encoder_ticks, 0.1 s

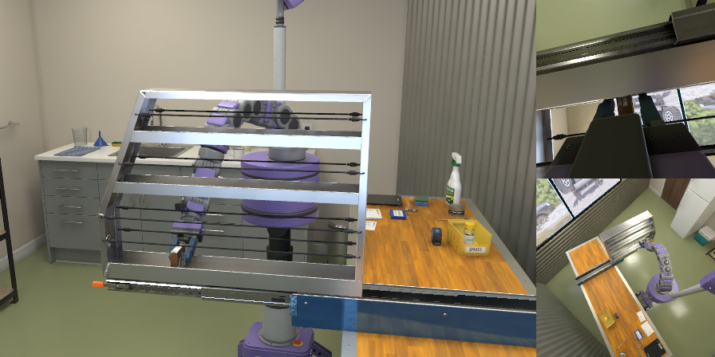R joints 121 25 -7 20 -34 -11 -158, -179 -742 167, 2 -82 -57, 100 3 0, 44. Torso joints 354. Base. Camera 400 -2164 800, -20 95 -25, 98 21 0
3420,2328,1968,2271,1664,1924,250,44,354,0,0,2048

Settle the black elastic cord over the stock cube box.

3420,2325,1968,2275,1665,1922,248,44,354,0,0,2048
